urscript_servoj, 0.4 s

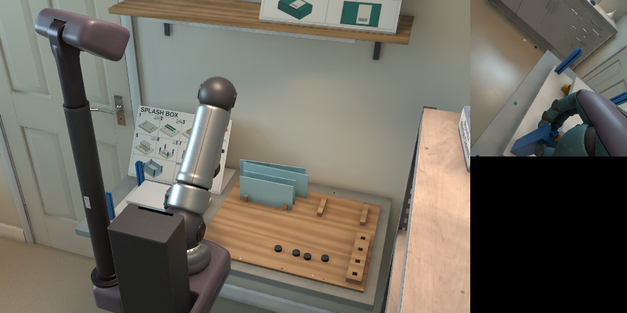R joints 2 42 17 116 -121 -30 45, 399 195 121, 0 1 -100, -3 100 1, 16, tips 16 32 124, 26 63 125, 8 63 124, -10 43 56, -22 42 51. Torso joints 787. Base. Camera -816 -474 1202, 80 30 -53, 35 -94 -1
servoj([0.0393, 0.7345, 0.3043, 2.0274, -2.1145, -0.5259, 0.7854])
rq_move(214)
set_thumb([0.016, 0.032, 0.124])
set_index([0.026, 0.063, 0.125])
set_middle([0.008, 0.063, 0.124])
set_ring([-0.010, 0.043, 0.056])
set_little([-0.022, 0.042, 0.051])
set_torso([0.787])
set_base([0.000, 0.000, 0.0000])

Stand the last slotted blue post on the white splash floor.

servoj([0.0264, 0.7128, 0.2882, 2.0298, -2.1304, -0.5469, 0.8126])
rq_move(188)
set_thumb([0.016, 0.026, 0.124])
set_index([0.026, 0.069, 0.125])
set_middle([0.008, 0.068, 0.125])
set_ring([-0.011, 0.043, 0.057])
set_little([-0.022, 0.041, 0.051])
